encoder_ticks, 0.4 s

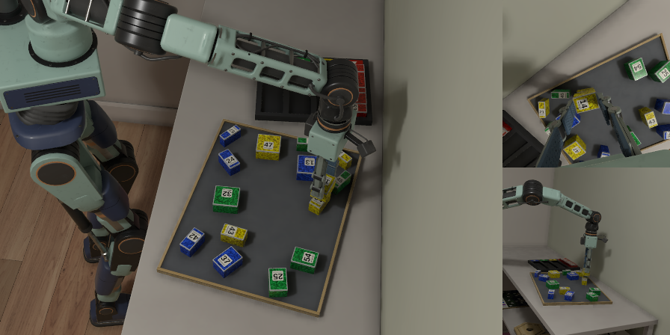R joints -114 -66 -128 64 -50 71 25, 505 -427 104, 0 0 -100, -67 -74 1, 49. Torso joints 424. Base. Camera 113 -1249 1288, 17 59 -79, 97 -25 2
752,1296,593,2772,1479,2859,2331,49,424,0,0,2048

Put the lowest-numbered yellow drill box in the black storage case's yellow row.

706,1317,639,2880,1447,2840,2146,43,424,0,0,2048
